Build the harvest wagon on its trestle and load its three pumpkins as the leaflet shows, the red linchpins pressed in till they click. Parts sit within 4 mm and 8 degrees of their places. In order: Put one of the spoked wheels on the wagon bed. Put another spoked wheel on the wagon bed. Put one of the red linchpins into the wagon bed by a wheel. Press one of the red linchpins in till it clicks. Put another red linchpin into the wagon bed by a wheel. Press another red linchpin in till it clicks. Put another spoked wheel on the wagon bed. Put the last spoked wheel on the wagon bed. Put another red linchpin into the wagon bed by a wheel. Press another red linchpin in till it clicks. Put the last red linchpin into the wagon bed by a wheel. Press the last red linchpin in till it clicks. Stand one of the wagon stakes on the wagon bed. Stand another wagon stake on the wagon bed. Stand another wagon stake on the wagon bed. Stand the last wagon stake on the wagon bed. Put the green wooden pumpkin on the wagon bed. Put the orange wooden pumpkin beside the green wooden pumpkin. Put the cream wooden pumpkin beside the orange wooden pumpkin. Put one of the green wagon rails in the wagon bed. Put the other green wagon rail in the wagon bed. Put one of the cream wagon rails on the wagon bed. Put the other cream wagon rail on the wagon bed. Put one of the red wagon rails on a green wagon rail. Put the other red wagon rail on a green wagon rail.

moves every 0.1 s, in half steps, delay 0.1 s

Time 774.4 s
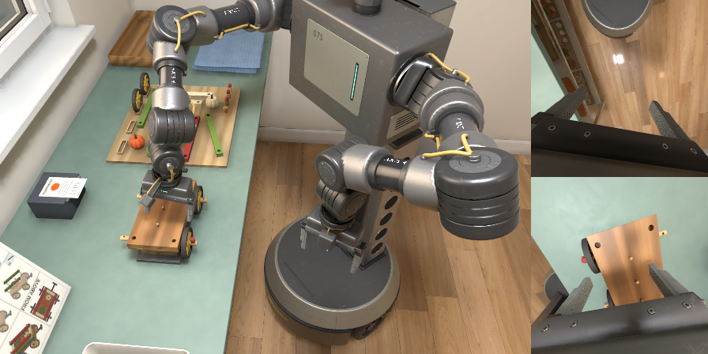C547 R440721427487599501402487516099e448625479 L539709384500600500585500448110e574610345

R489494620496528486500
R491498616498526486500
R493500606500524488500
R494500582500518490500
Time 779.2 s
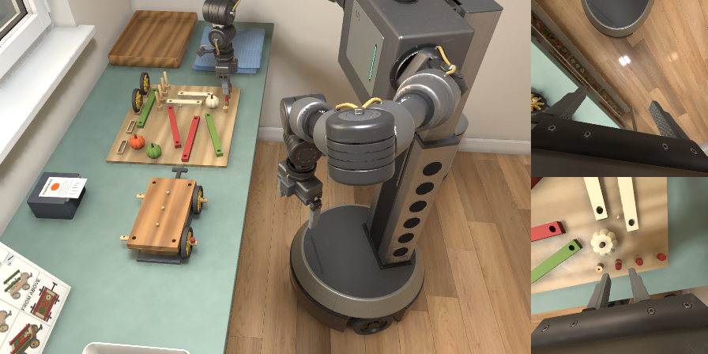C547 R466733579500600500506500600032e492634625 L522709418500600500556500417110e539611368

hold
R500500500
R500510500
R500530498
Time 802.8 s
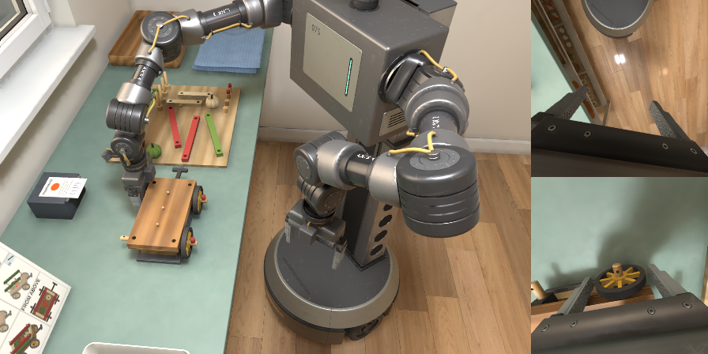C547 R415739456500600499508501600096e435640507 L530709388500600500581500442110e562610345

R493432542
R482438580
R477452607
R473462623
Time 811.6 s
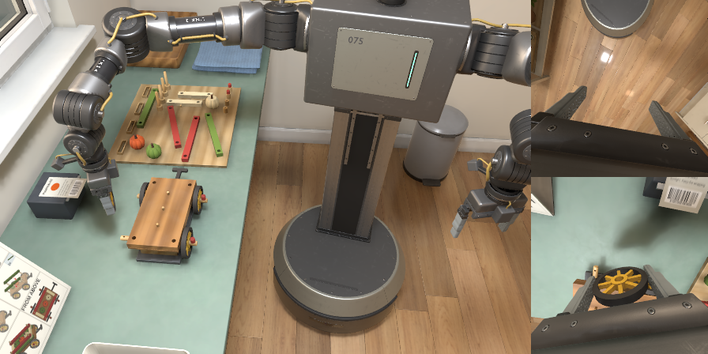C547 R400718433500600500466500594083e419631487 L629710403500600500599500516110e681610396

R498500504
hold
hold
hold
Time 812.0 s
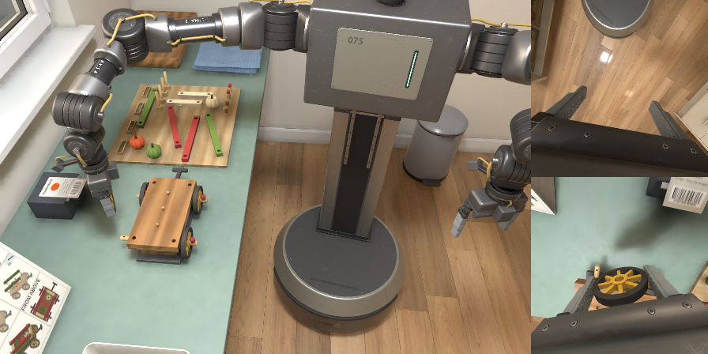C547 R400719433500600500466500594083e419631487 L629709403500600500599500516110e681610396

R518490488500510500500
R539482473500522500500e504484486
R563472456500536500500e511478466
R579470444500544500500e515470456
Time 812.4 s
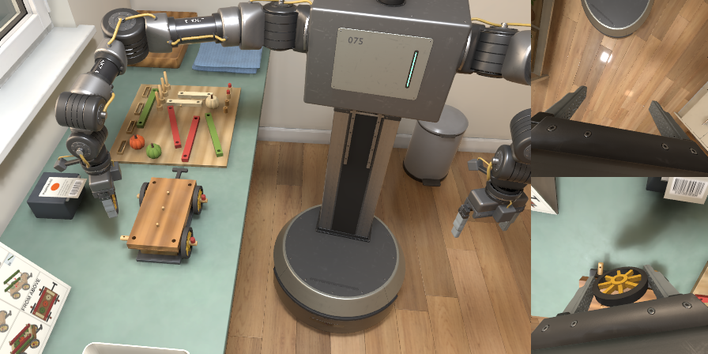C547 R404717430500600500473500596083e420629486 L629709403500600500599500516110e681610396

R583480442500546500500e517474452
R569498452502540498500
R543520471502526498500
R518532488
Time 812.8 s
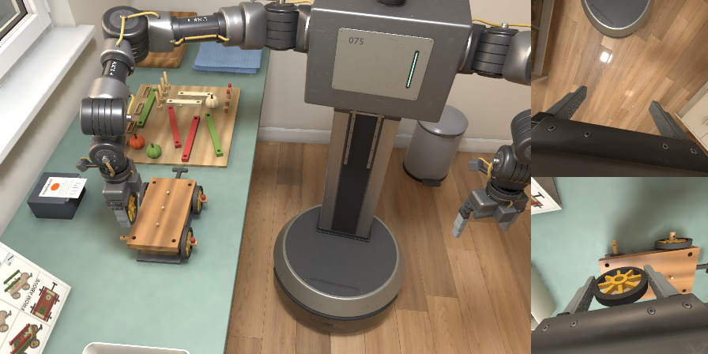C547 R420713419499600500503500600083e423625476 L629710403500600500599500516110e681610396

R504526498
hold
hold
hold
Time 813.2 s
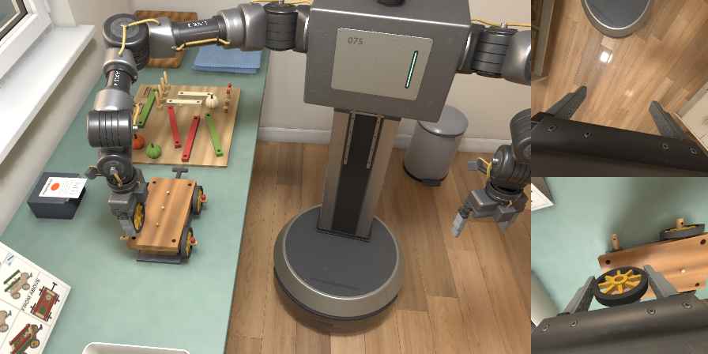C547 R422718417500600500507500600083e424627474 L629709403500600500599500516110e681610396

hold
R482494502
R462490505498502500500
R438500506
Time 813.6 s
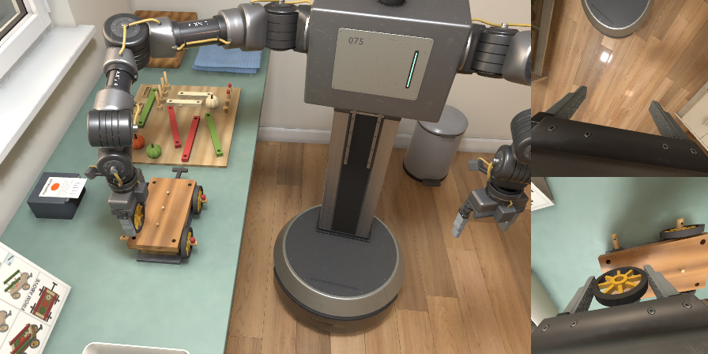C547 R421718417500600500507500600083e424627474 L629710403500600500599500516110e681610396

R422522508
R426556506
R442586505
R468596501
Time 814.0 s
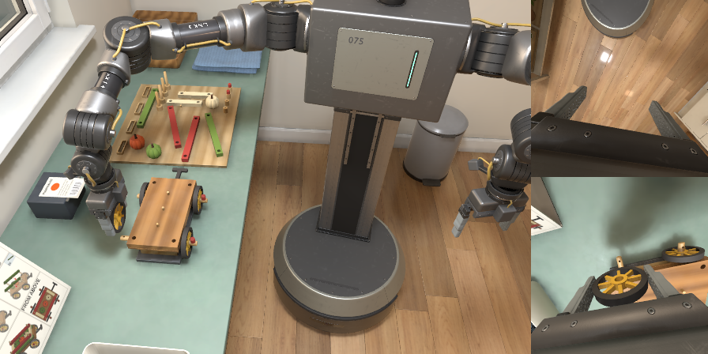C547 R407722419501600500508500600083e424630473 L629709403500600500599500516110e681610396

R484590502
R498570500
R500550500
R502526500
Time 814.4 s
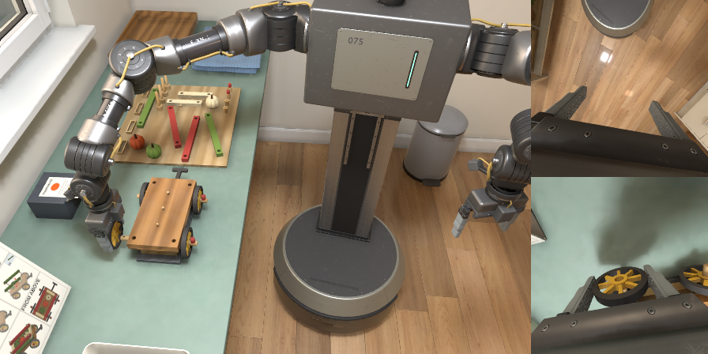C547 R402740419500600500508500600083e426641468 L629710403500600500599500516110e681610396

hold
hold
hold
hold
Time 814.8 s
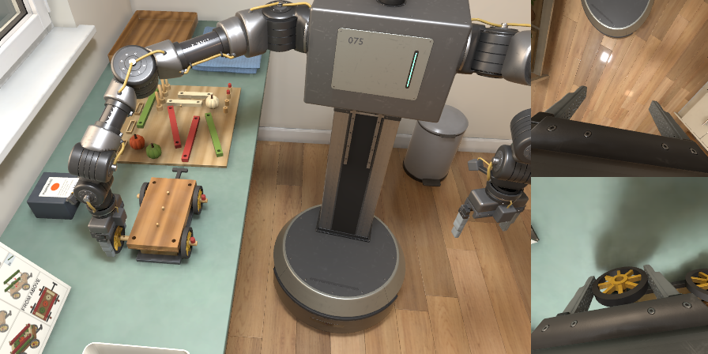C547 R402743419500600499508501600083e426643468 L629710403500600500599500516110e681610396

R506500500
R512500498
R516498498
R514498498502500498500
R508500500
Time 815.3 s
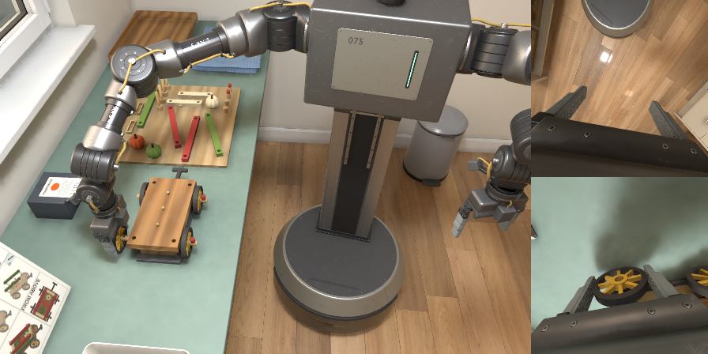C547 R404743419500600499508501600083e426643468 L629710403500600500599500516110e681610396

R504500500
hold
hold
hold
hold
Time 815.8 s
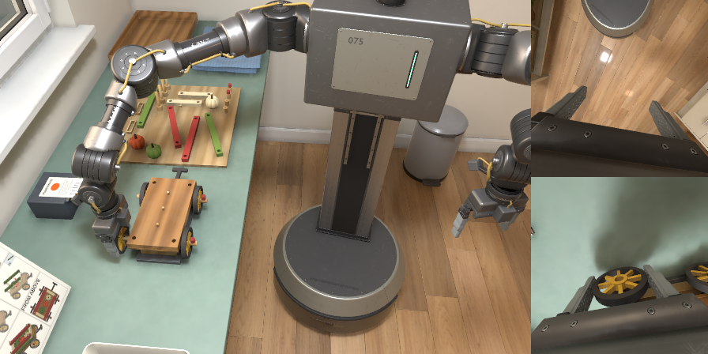C547 R405743419501600500508500600083e426643468 L629710403500600500599500516110e681610396

R514500498
R526500499e498490504
R532500499
R530498499
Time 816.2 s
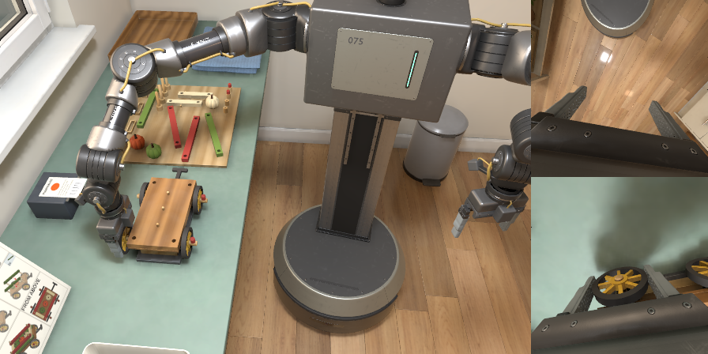C547 R409743419501600500508500600083e426642468 L629709403500600500599500516110e681610396

R520498499
hold
hold
R500500500
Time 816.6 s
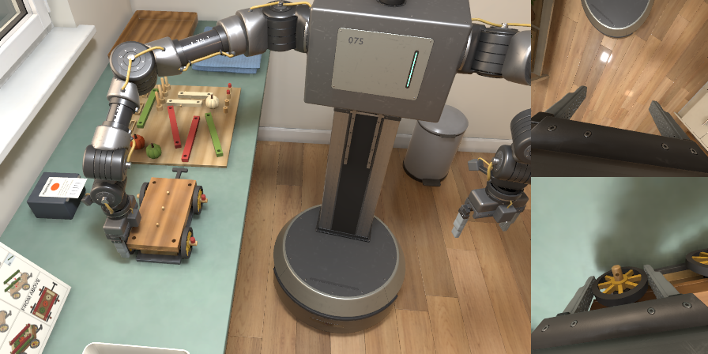C547 R412743418501600500508500600083e426641469 L629710403500600500599500516110e681610396

hold
R500500500500500500513
R500500500
hold
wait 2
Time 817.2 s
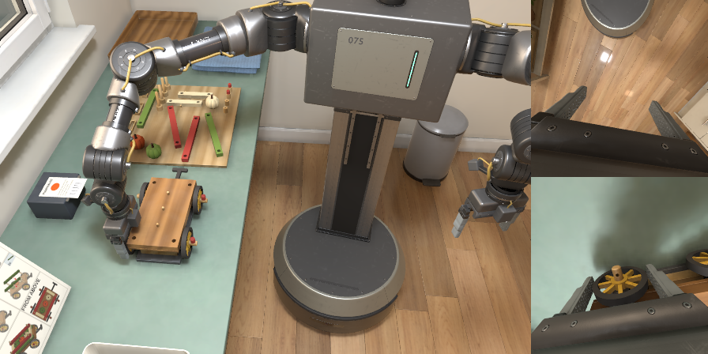C547 R412743418501600500508500600095e426641469 L629710403500600500599500516110e681610396

hold
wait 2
R500478500
R500454500
R500438502
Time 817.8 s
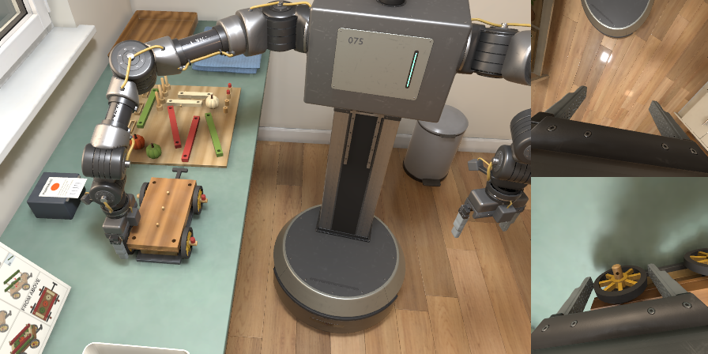C547 R412740418501600500508500600096e426641469 L629710403500600500599500516110e681610396

R502438506500496500500
R507438520500480500500
R513442536500464500500
R515454540500460500500
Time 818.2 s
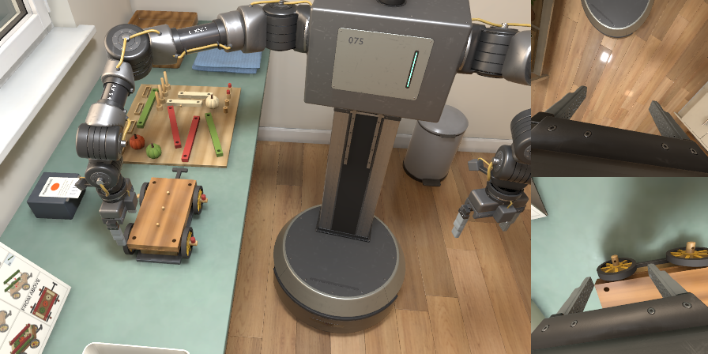C547 R413728421500600500499500600096e423634474 L629710403500600500599500516110e681610396

R511466534500466500500
R505484520500480500500
hold
hold
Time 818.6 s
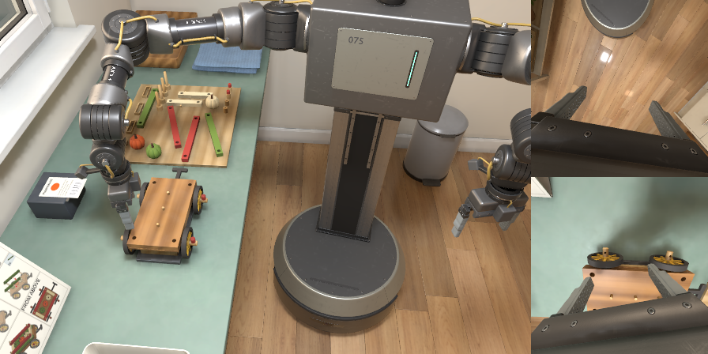C547 R415722427500600499479501598096e421630483 L629709403500600500599500516110e681610396

R500500500
hold
hold
hold
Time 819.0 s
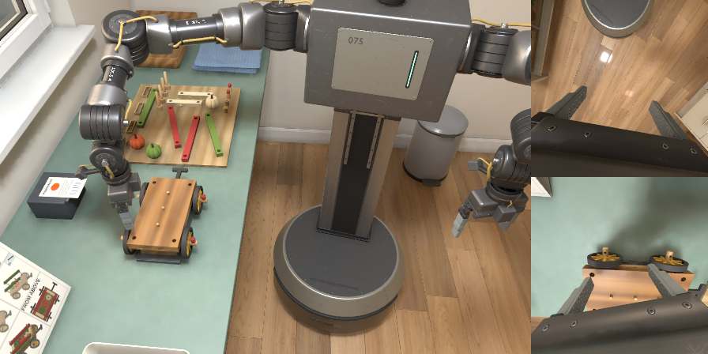C547 R415722427500600500480500598096e421630483 L629710403500600500599500516110e681610396

hold
R500498502
R502498502
hold
hold
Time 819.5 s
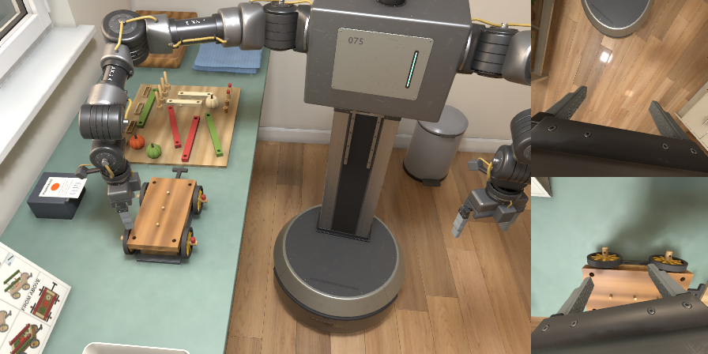C547 R415722427500600500480500598096e420630483 L629710403500600500599500516110e681610396

hold
B503500499
B513500498
B528500496
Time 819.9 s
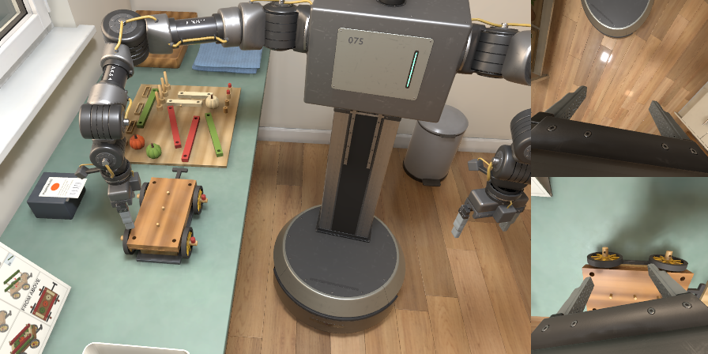C547 R415721427500600500480500598096e420630483 L628709403500600500599500516110e681610396

B542500495
B553500494
B559500493
B562500491
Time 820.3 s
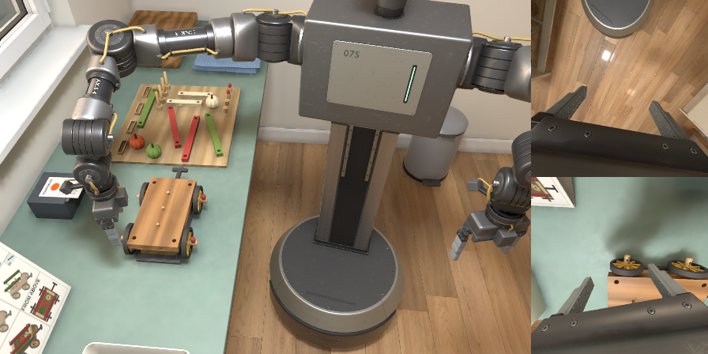C547 R409722411500600500481500598096e416630470 L622710384500600500599500515110e676610379

B560499491
B555499492
B545500494
B532500498
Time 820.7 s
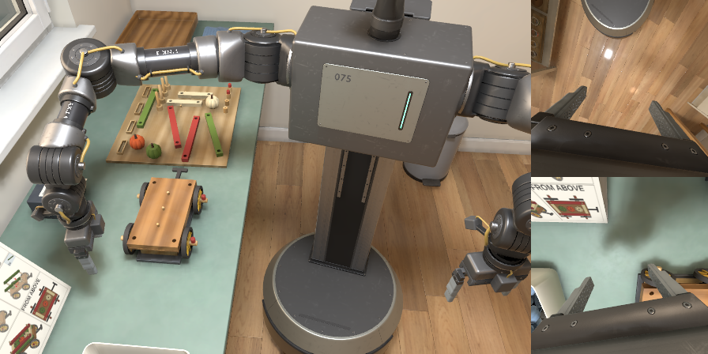C547 R400722392500600500484500599096e409630451 L613710359500600500599500512110e666610353

R502496504 B517500498
B505500496
B499500491
B499500483
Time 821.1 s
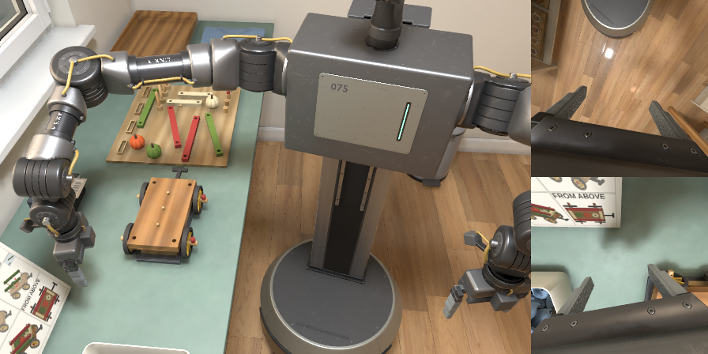C547 R398722387500600500485500599096e406630443 L610710353500600500599500511110e662610344

B500500475
R498504498 L496502496 B500500466
R498502500 B500500458
R500498506 L498498502 B500500451
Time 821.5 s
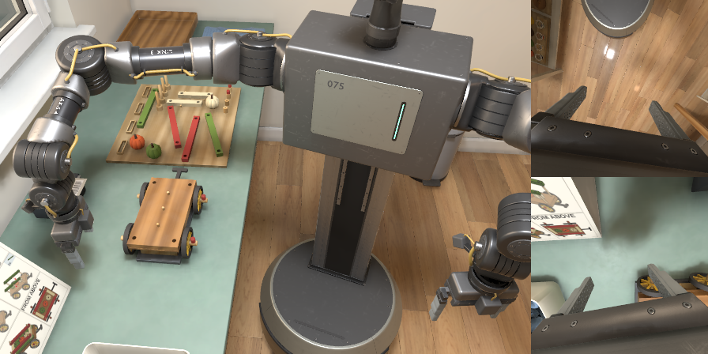C547 R392722401500600500493500600096e405630454 L601710350500600500600500503110e654610338

R500498506500500500500 B500500444
B500500437
B500500432
B500500428
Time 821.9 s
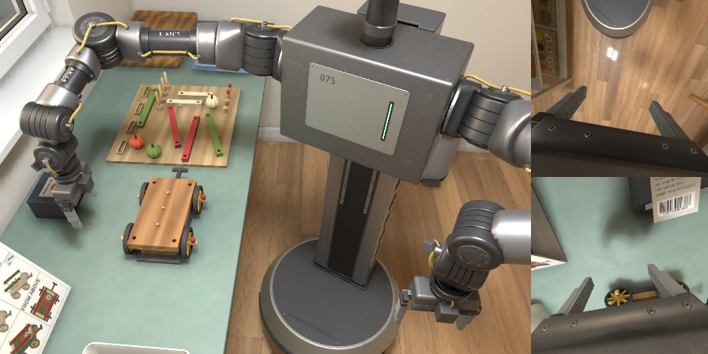C547 R385722432500600500509500600096e406630480 L581710346500600500599500487110e633610325

R500500502 B500500424
B500500419
R500500504 B500500417
B500500415
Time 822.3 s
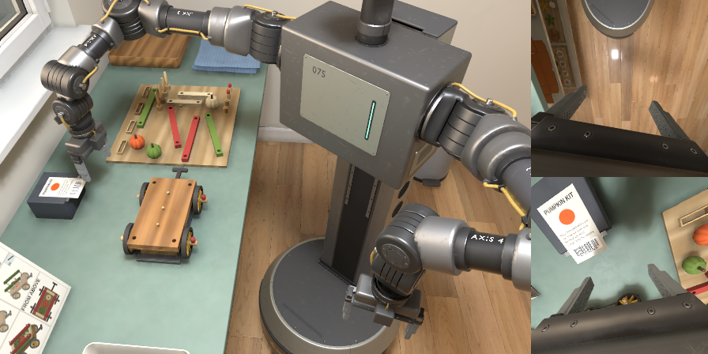C547 R382722474500600500532500595096e414630514 L555710345500600500594500465110e601610314

B500500414
L500500500 B500500414
B500500414
B500500417
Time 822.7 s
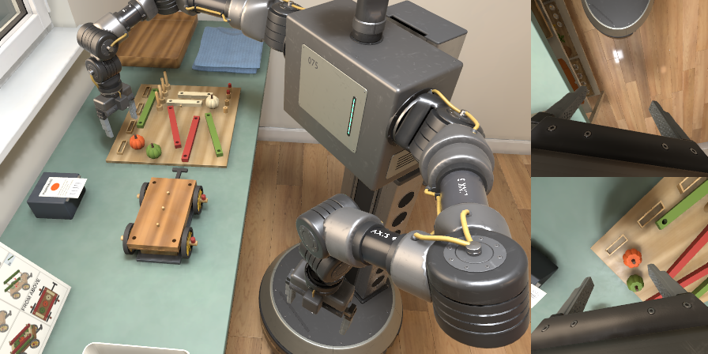C547 R391722519500600500554500584096e431630551 L526710351500600500582500443110e563610309

B500500418
B500500422
B500500427
B500500430
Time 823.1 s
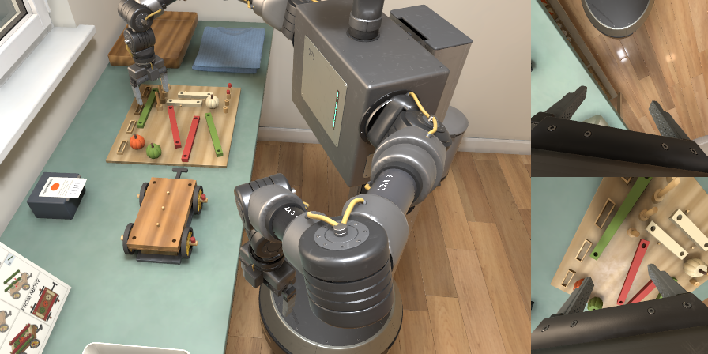C547 R409722558500600500572500569096e456630580 L501710364500600500566500425110e527610314

R500498498 B500500436
B500500443
B500500450
L502500498 B500500458
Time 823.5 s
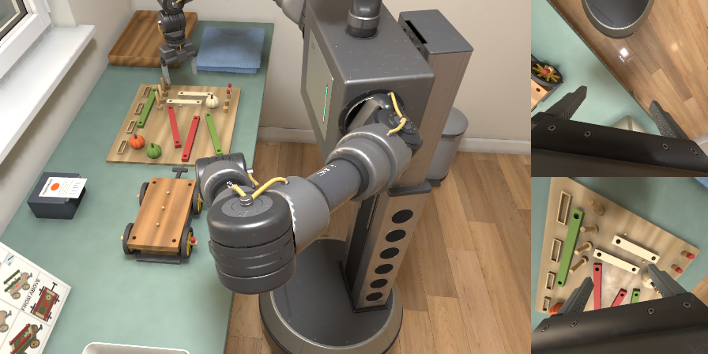C547 R428722585500600500583500555096e480630598 L485709377500600500552500414110e500610324

B500500465
R498500498 B500500473
B500500481
L500500498 B500500490
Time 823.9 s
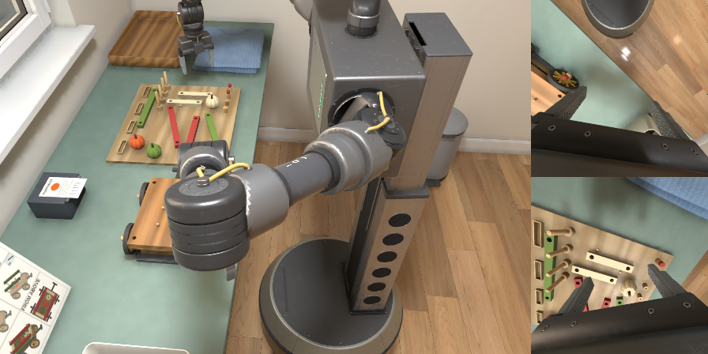C547 R441722597500600500588500547096e495630607 L477709385500600500543500410110e486610332

R498498496
hold
L502500498
hold
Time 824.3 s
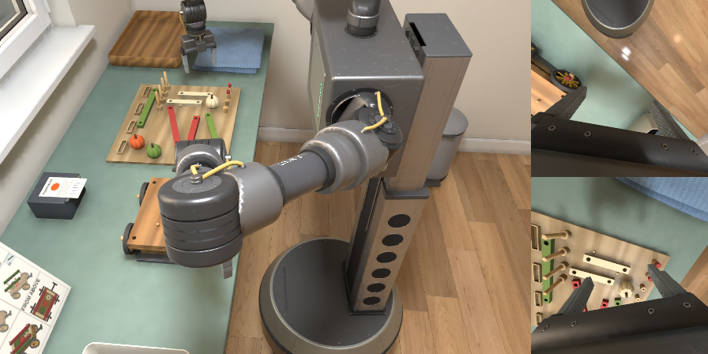C547 R442722598500600500589500546096e497630608 L476710386500600500542500409110e483610333

hold
hold
R520502493500488500460
R542504485500474500460
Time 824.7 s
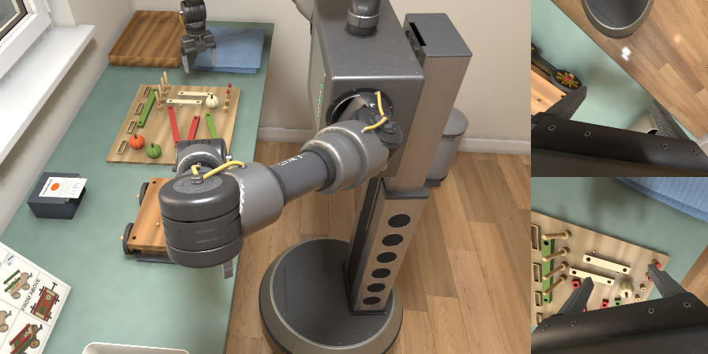C547 R442722598500600500589500546096e497630608 L476709386500600500542500409110e484610333

R573508480500458500460
R589516474500446500460
R591528472500446500461
R579540474500452500500
